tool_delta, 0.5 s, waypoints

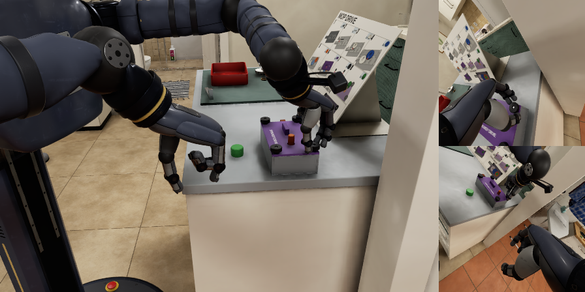R -46 280 448, 0 100 0, 90 0 43, 27, tips 15 17 124, 15 75 125, 6 43 74, -10 41 66, -21 39 59. L 185 336 662, 0 100 0, -74 0 -67, 26, tips 16 -26 124, 24 -68 125, 7 -67 125, -10 -42 56, -22 -41 51. Base. Camera 1286, -2 45 89, 100 4 0

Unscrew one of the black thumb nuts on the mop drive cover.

R501501501500500500499t500500500i500500500m500500500l501499499 L499500500499501622506t499503500i500498500m500497500r500502507l500502507 B500500500
